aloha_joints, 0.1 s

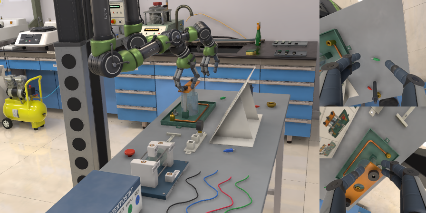R joints -52 -8 111 -13 -66 -160, 339 80 166, 0 0 -100, -83 -55 0, 38, tips 0 -28 146, 12 27 147, -12 28 147. L joints 26 -6 107 -20 -66 -148, 428 431 149, 0 0 -100, 57 82 0, 56, tips 0 37 145, 12 -36 147, -12 -37 146. Torso joints 735. Base. Camera 541 -1614 651, -18 93 -32, 98 17 -5
[0.456, -0.105, 1.866, -0.354, -1.151, -2.591, 0.45, 0.000, 0.037, 0.145, 0.012, -0.036, 0.147, -0.012, -0.037, 0.146, -0.916, -0.134, 1.943, -0.226, -1.148, -2.790, 0.30, 0.000, -0.028, 0.146, 0.012, 0.027, 0.147, -0.012, 0.028, 0.147, 0.735, 0.000, 0.000, 0.000]

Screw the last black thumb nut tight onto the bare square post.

[0.456, -0.105, 1.865, -0.354, -1.151, -2.591, 0.45, 0.000, 0.037, 0.146, 0.012, -0.036, 0.147, -0.012, -0.037, 0.146, -0.927, -0.120, 1.930, -0.233, -1.152, -2.780, 0.30, 0.000, -0.028, 0.145, 0.012, 0.028, 0.147, -0.012, 0.027, 0.147, 0.735, 0.000, 0.000, 0.000]
